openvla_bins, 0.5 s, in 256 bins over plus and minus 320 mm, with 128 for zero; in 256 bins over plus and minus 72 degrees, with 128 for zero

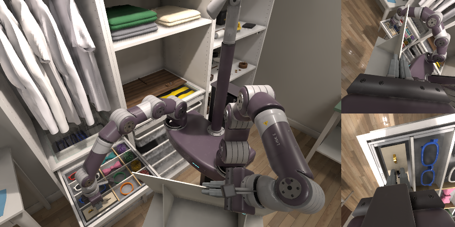R -345 436 944, 1 79 62, -63 -47 61, 13. L 102 204 535, -61 26 75, 17 -88 44, 7. Base. Camera 959, -4 -78 -63

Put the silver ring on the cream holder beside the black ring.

136 99 130 129 135 133 37 128 128 128 128 128 128 0 128 128 128
